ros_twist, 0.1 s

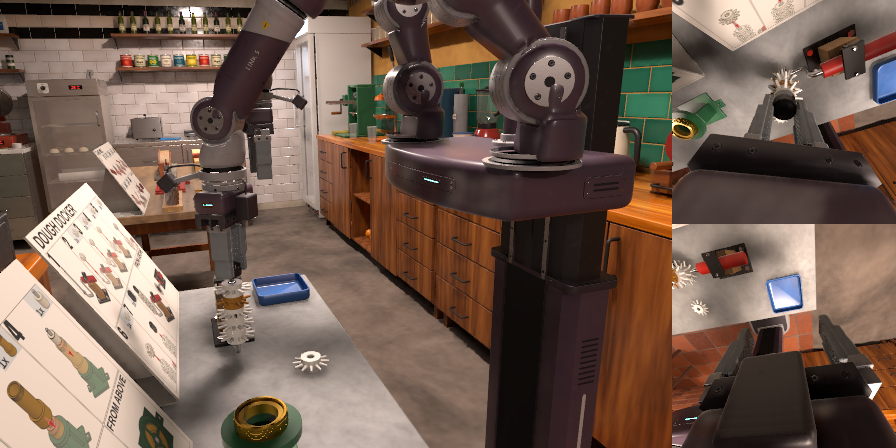R 379 -232 277, 0 1 -100, 0 -100 -1, 94. L 471 24 168, 0 0 -100, -57 -82 0, 31. Base. Camera 519 760 420, -28 -93 -26, -96 29 -3

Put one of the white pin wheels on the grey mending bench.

right_twist: {linear: {x: 0.007, y: 0.021, z: -0.001}, angular: {x: 0.01, y: 0.01, z: -0.09}}
right_gripper: {position: 0.094}
left_twist: {linear: {x: -0.008, y: 0.014, z: 0.101}, angular: {x: 0.00, y: 0.00, z: 0.00}}
left_gripper: {position: 0.018}
cmd_vel: {linear: {x: 0.000, y: 0.000}, angular: {z: 0.00}}
